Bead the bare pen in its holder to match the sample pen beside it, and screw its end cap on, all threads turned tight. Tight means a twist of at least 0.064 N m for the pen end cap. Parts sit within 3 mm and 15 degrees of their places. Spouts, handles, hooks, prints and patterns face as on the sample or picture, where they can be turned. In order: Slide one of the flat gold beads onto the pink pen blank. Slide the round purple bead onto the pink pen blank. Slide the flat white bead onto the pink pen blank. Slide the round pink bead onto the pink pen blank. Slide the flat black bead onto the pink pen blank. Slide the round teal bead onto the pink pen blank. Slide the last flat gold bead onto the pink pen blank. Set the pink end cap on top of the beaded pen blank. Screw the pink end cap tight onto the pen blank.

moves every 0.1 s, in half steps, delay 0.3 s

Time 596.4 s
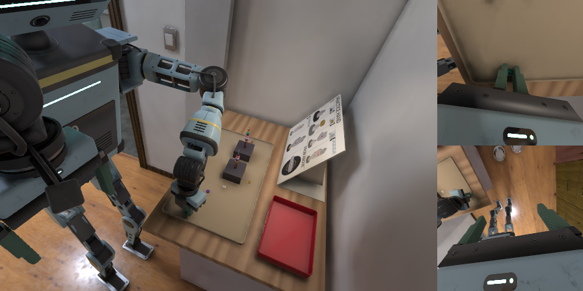C541 R458577293500600500453500412110e398557258 L494673357500600499580499440012e508586426

L514454515
L528438532
L543432549
L554432559e507454570
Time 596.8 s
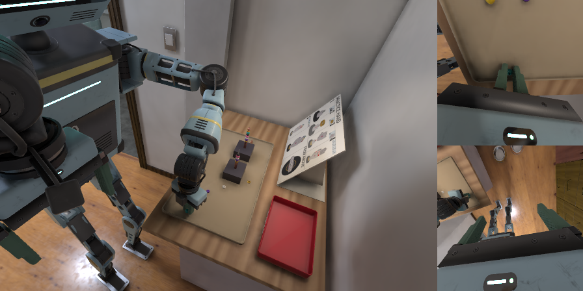C541 R458577292500600500453500412110e398557258 L496668358500600499580499440012e508583428

L557438561
L559444565503500501500
L559444565
L560448566
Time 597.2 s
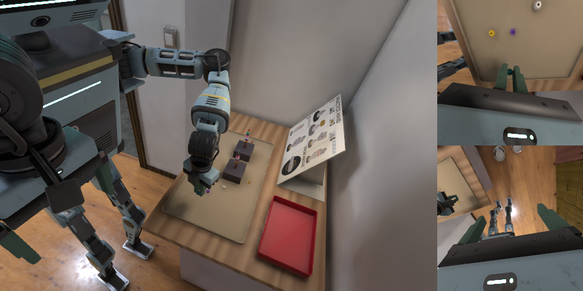C541 R458578293500600500453500412110e399558258 L506654370500600499580499440012e510574443

L563448567e486476566
L563448567e485476560
L560450566
L562460570502500499500
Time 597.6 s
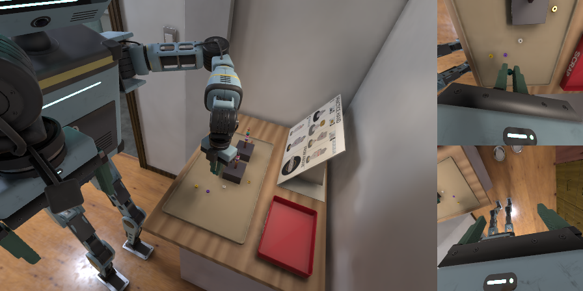C541 R458577293500600500453500412110e398558258 L519642384500600500580500440012e508569458

L563464567
L555478561
L541492545
L522500524
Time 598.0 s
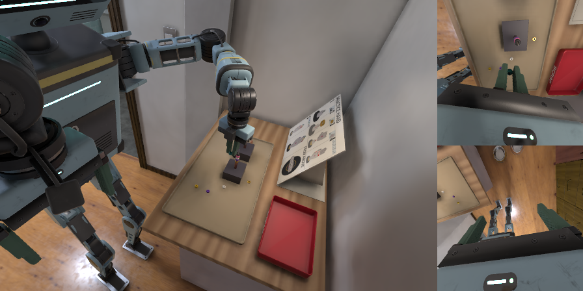C541 R458577293500600500453500412110e398557258 L532633399500600500580500440012e504567470

hold
hold
hold
L502514499
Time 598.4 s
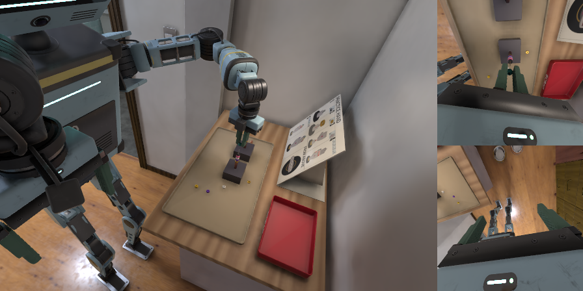C541 R458577293500600500453500412110e398557258 L538632405500600500580500440012e503568474

L502526499e502502496
L502528499
L502518499
L500518500
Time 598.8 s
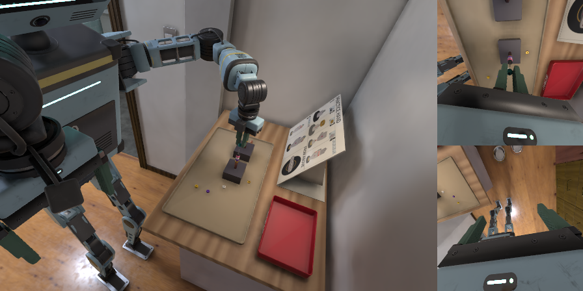C541 R458577293500600500453500412110e398558258 L538635405500600500580500440012e503568473

L498522501
L498526501
L500526500
hold
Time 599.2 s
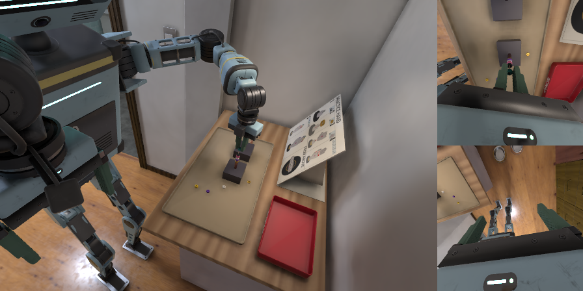C541 R458577293500600500453500412110e399558258 L538639405500600500580500440012e504570473

L500506500
hold
L500500500
L500500500500500500513
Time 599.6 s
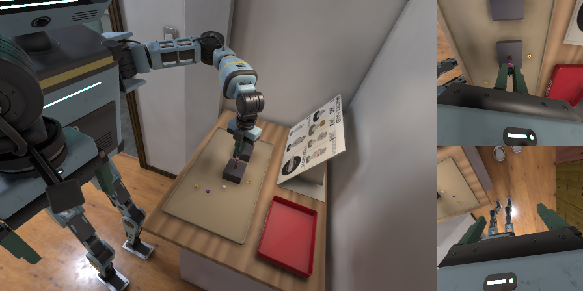C541 R458577293500600500453500412110e399558258 L538643405500600500580500440012e504571472

hold
hold
hold
L502496499500502500500
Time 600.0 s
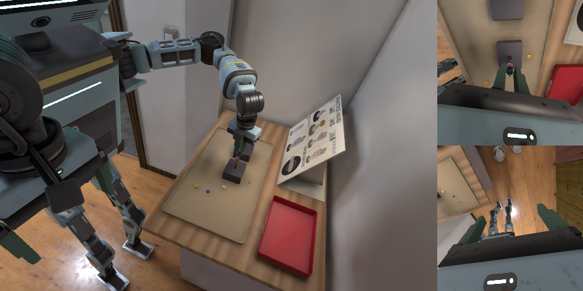C541 R458577293500600500453500412110e399558258 L538643405500600500580500440025e504571472

L505476497500508500500
L511454491500518500500
L522446482500528500500
L535452472500534500500
L547474462500538500500e513488448
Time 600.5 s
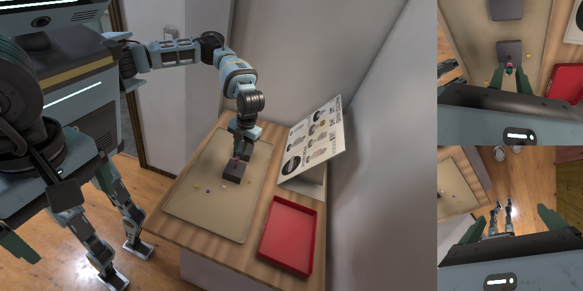C541 R458577293500600500453500412110e399558258 L539639405500600500578500437025e504570472

L553502459500538500500e516500437
L549532464500538500500
L538552470499538498500
L525566483499536498500
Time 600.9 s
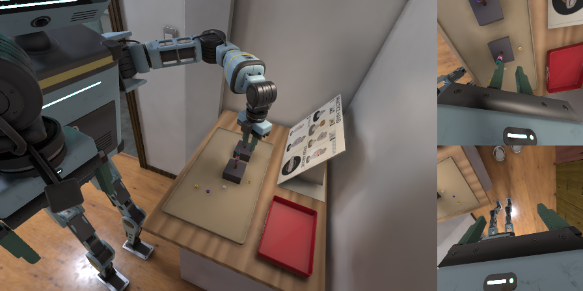C541 R458577293500600500453500412110e398557258 L547631398500600500559500419025e507568462

L514570492499536498500
L505574497500538500500
L500574500500538500500e503532489
L495574503499538498500e501530495
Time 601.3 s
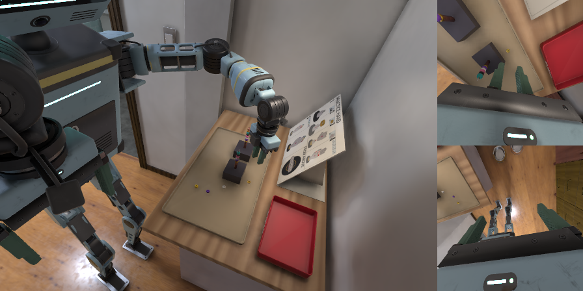C541 R458577292500600500453500412110e398557258 L554643393500600500535500406025e509575454

L492572507499536498500e500530500
L491564508500528500500
L491556508500520500500
L496530505499512498500
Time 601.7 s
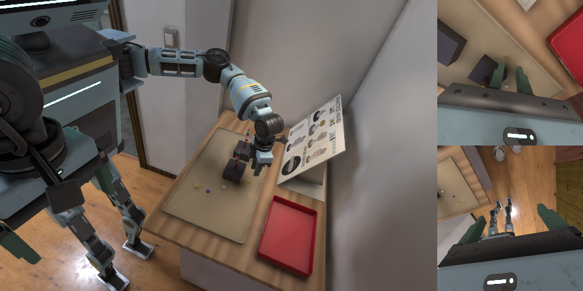C541 R458577293500600500453500412110e398557258 L554659393500600500507500400025e509582452

hold
L500500500500500500500
hold
L500502500
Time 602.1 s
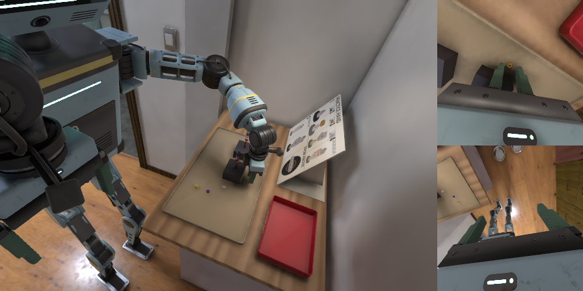C541 R458577293500600500453500412110e398557258 L552668395500600500493500400025e509586453

L500512500
L498524501
L498526501
L500518500
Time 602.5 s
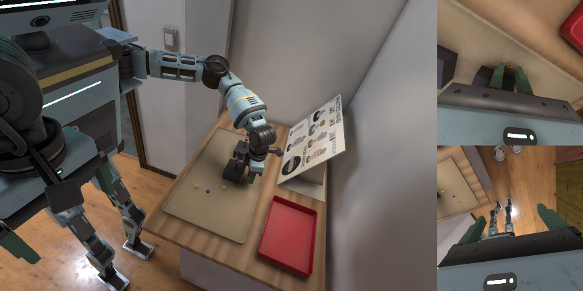C541 R458577293500600500453500412110e398557258 L552668395500600500494500400025e509587452

hold
hold
L500500500
L500500500500500500484
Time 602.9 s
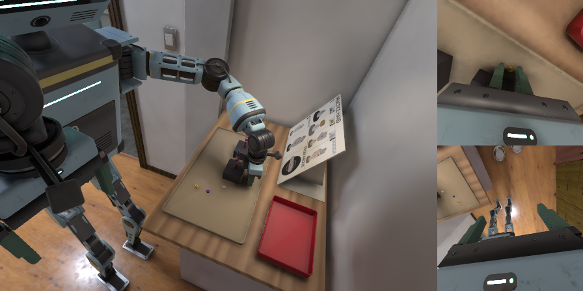C541 R458577293500600500453500412110e398557258 L552673395500600500494500400025e509589452

hold
hold
hold
hold
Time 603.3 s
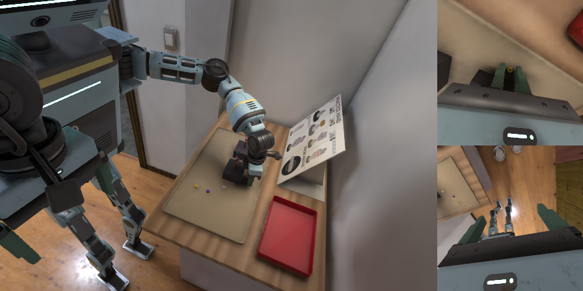C541 R458577293500600500453500412110e398557258 L552673395500600500494500400013e509589452

L500500500500500500497
L500500500500500500497
L500500500500500500497
L500500500500500500497
L502484499500500500497
L506458499500500500497
L508428502500500500497
L502404508500500500497e500448523
L492394514500500500497e496440533
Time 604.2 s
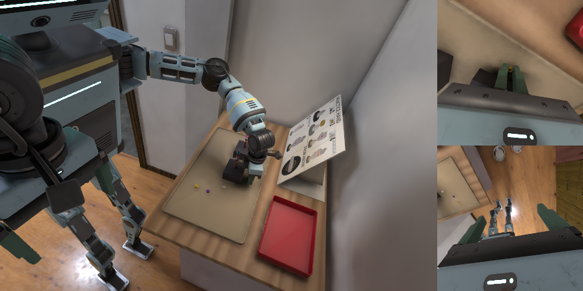C541 R458577293500600500453500412110e398557258 L553669394500600500494500400012e509587452

L481392518500500500497e493444539
L465396523501500502497e487450549
L449406528501500502497e483456557
L443428529500500500497e481466558
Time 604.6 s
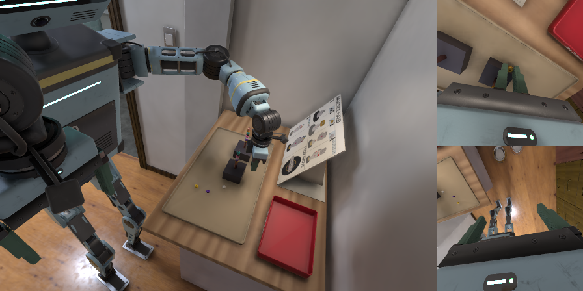C541 R458577293500600500453500412110e398557258 L551647397501600500494500400012e508576459

L443460525500500500497
L455488518501500502497
L481496507501500502497
L497500502501500502497
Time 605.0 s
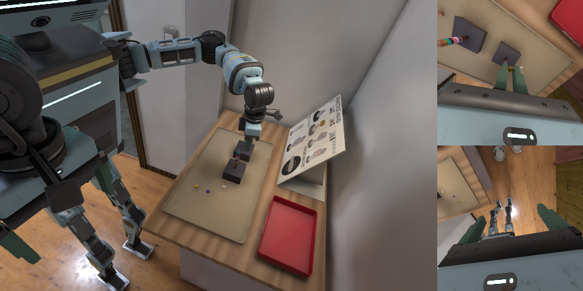C541 R458577293500600500453500412110e399558258 L540632403501600500494500400012e504569471

L500502500500500500497
L500500500500500500497
L500508500500500500497
L500524500500500500497
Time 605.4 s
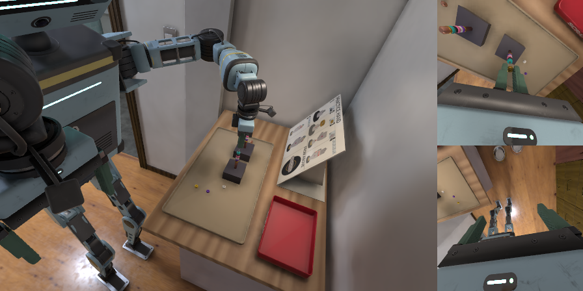C541 R458577292500600500453500412110e399558258 L537632404500600500494500400012e504568473

L501530502500500500497
L501522502500500500497
L500518500498500501497
L500520500500500500497
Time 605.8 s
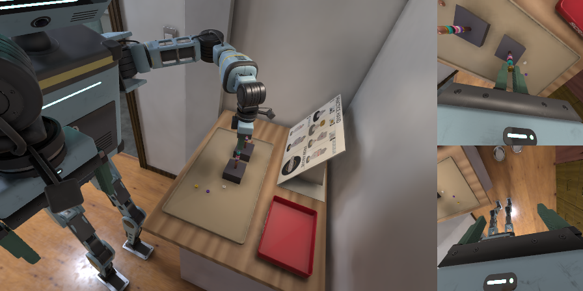C541 R458577293500600500453500412110e399558258 L537636404500600500494500400012e504570473

L500516500500500500497
L500508500500500500506
L500502500
hold
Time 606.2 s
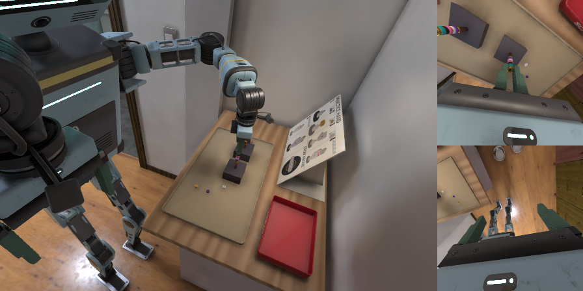C541 R458577293500600500453500412110e399558258 L537640404500600500494500400012e504572473

hold
L500500500500500500514
hold
hold
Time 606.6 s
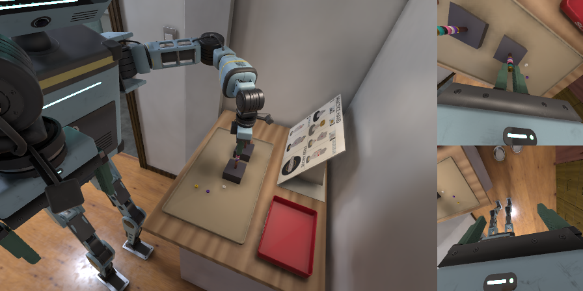C541 R458577293500600500453500412110e399558258 L537640404500600500494500400012e504572473

hold
L499486503500504500500
L499462510500510500500
L501444525500520500500e487476524
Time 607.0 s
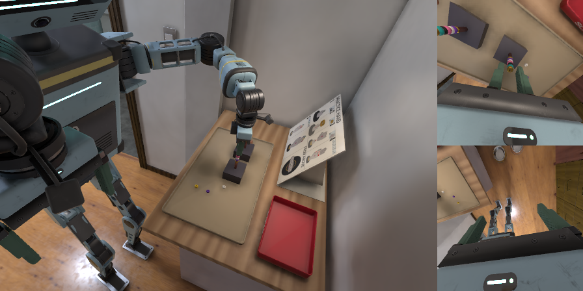C541 R458577293500600500453500412110e399558258 L537640404500600500494500400026e504572473

L499438545500530500500
L499446561500536500500
L500456570500538500500
L504472577500540500500
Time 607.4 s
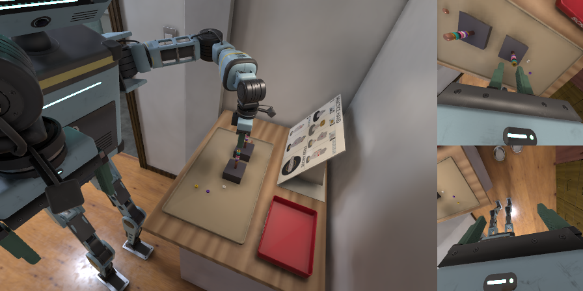C541 R458577292500600500453500412110e399557258 L537629409500600500480500402026e501568478

L509488581502538499500
L511508582502538499500
L516520579500538500500
L522534573500538500500e476512533
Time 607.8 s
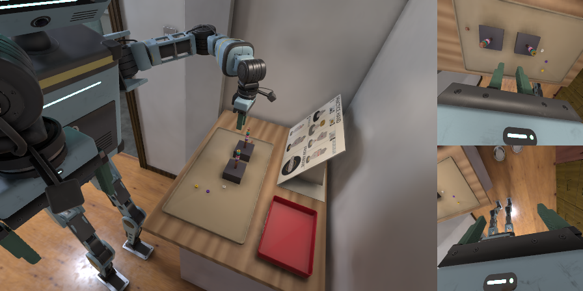C541 R458577293500600500453500412110e399558258 L538623426500600500453500412026e495569490

L528542567502538499500
L529548560502538499500
L530558554500538500500
L535562547500538500500
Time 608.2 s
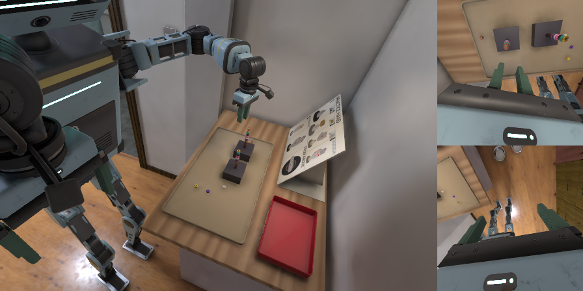C541 R458577293500600500453500412110e399558258 L541628440500600500433500426026e490572497

L535566540500540500500
L535568531502540499500
L536572525502538499500
L537574520500538500500
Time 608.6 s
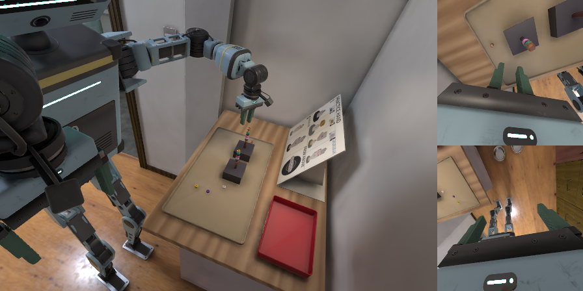C541 R458577293500600500453500412110e398557258 L549643452499600500413499452026e489577499

L537576515499538498500
L534570510499532498500e524518467
L530562508500524500500
L523544503501516497500
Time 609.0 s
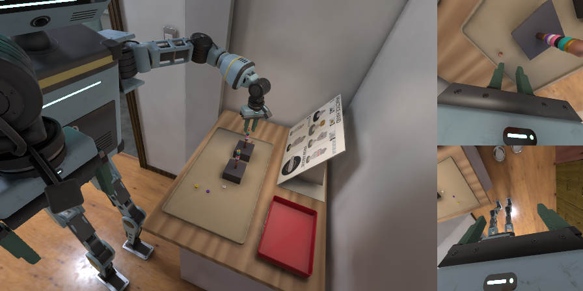C541 R458577293500600500453500412110e398557258 L557659456499600500402499478026e493581493

L510522501
L503502501500502500500
L500498500
hold
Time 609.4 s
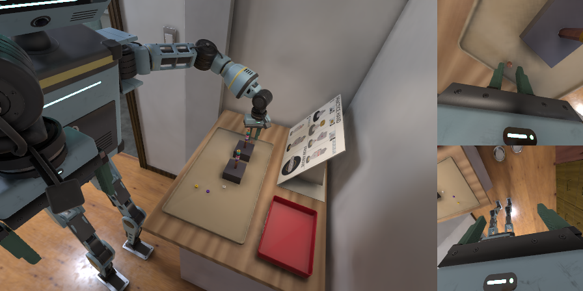C541 R458577292500600500453500412110e399557258 L562668457500600500400500491026e497584488

L500508500
L500518500
L500522500
L499520498
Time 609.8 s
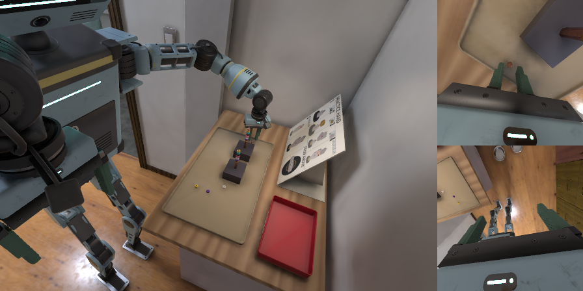C541 R458577293500600500453500412110e398557258 L562669458499600500400499491026e497585488

L500514500
hold
hold
L499500498500500500481
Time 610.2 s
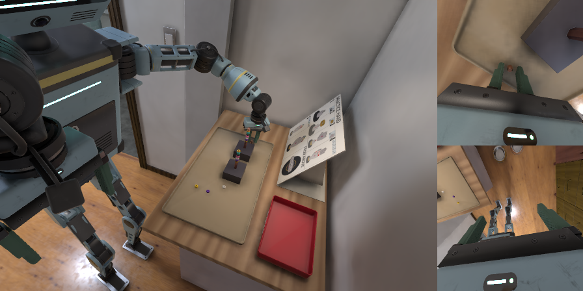C541 R458577293500600500453500412110e399558258 L562673457499600500400499491026e498586487

hold
L500500500
hold
hold
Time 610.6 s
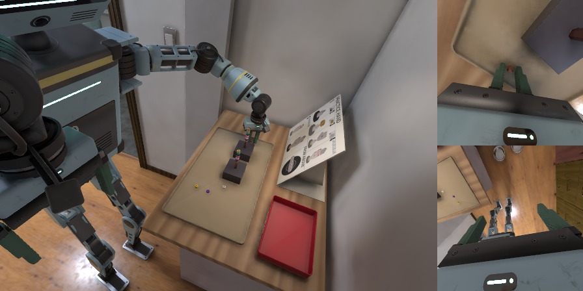C541 R458577293500600500453500412110e398557258 L562673457499600500400499491012e498587486

hold
L507474503500486500500
L516446507500470500500
L528422511500442500500
L536412514500418500500e508468490
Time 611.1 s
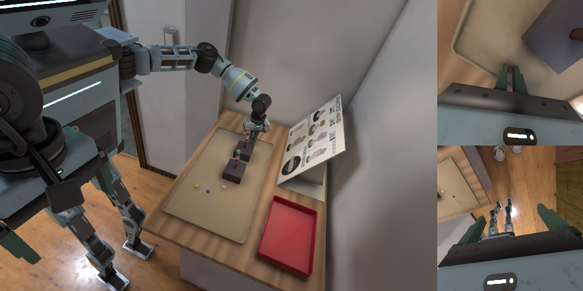C541 R458577293500600500453500412110e399558258 L562671458500600500401500487011e497586487

L544404507500404500500e513462478
L544404495501402502500
L530408473501404502500
L515416451500404500500
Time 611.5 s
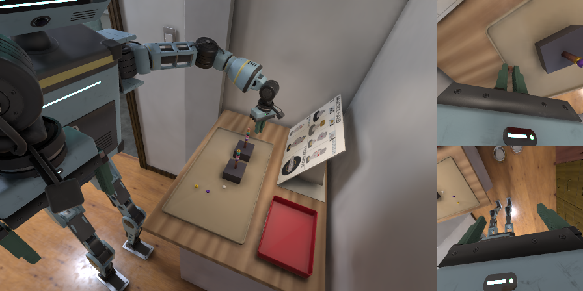C541 R458577293500600500453500412110e398557258 L569652460500600499423500437011e499579485

L494434436502408499500e508468482
L477454425500414500500e505470488
L466470423500416500500e500476493
L459480424498416501500e498480497
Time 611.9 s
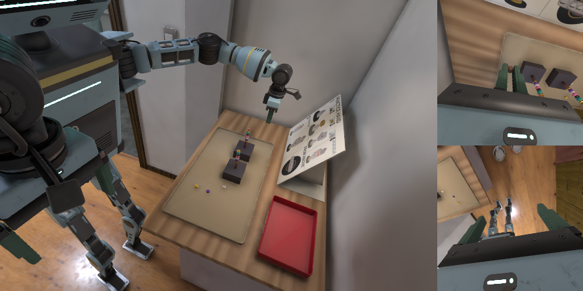C541 R458577293500600500453500412110e399558258 L573635451500600500482500402011e501573479

L454488423498416501500
L449494426499416503500
L446494425498416501500
L441498428498416501500e500484493
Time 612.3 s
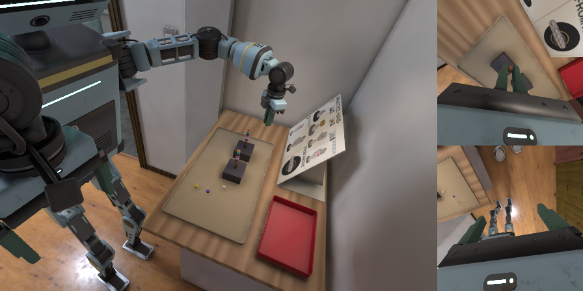C541 R458577293500600500453500412110e399558258 L565630434500600500542500409011e501568478

L438502430500416500500
L434504432500414500500
L433506435498414501500
L437508442498424501500e504488484
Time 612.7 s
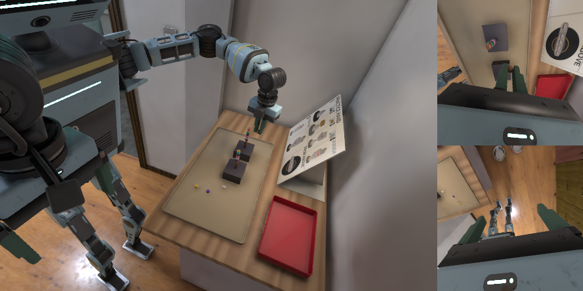C541 R458577293500600500453500412110e399558258 L552629418500600500587500451011e502565476

L447512455499448503500e505488481
L463510469499472503500
L483506487500488500500
L496500498
